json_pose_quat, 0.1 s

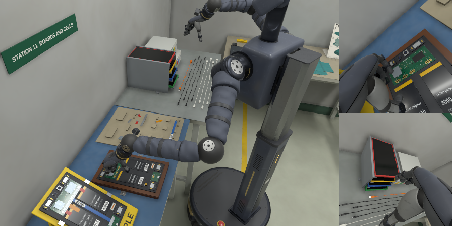R 504 -38 429, 0 0 -100, 100 0 0, 96, tips 15 -12 123, 21 106 124, 4 106 125, -13 107 122, -28 104 102. L 250 659 51, -12 -8 -99, -83 -54 14, 32, tips 15 -14 111, 15 -79 110, 6 -43 74, -10 -40 66, -21 -39 59. Base. Camera -429 1019 957, 57 -55 -61, -67 -74 5
{"right": {"position": [0.504, -0.038, 0.429], "rotation": [0.000, 0.707, 0.707, 0.000], "gripper": 0.096, "thumb": [0.015, -0.012, 0.123], "index": [0.021, 0.106, 0.124], "middle": [0.004, 0.106, 0.125], "ring": [-0.013, 0.107, 0.122], "little": [-0.028, 0.104, 0.102]}, "left": {"position": [0.250, 0.659, 0.051], "rotation": [0.064, 0.878, -0.473, -0.032], "gripper": 0.032, "thumb": [0.015, -0.014, 0.111], "index": [0.015, -0.079, 0.110], "middle": [0.006, -0.043, 0.074], "ring": [-0.010, -0.040, 0.066], "little": [-0.021, -0.039, 0.059]}, "base": [0.000, 0.000, 0.000]}

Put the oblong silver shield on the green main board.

{"right": {"position": [0.504, -0.037, 0.428]}, "left": {"position": [0.274, 0.641, 0.059], "rotation": [0.058, 0.868, -0.493, -0.030], "thumb": [0.015, -0.014, 0.109], "index": [0.016, -0.080, 0.110], "middle": [0.006, -0.043, 0.075]}}
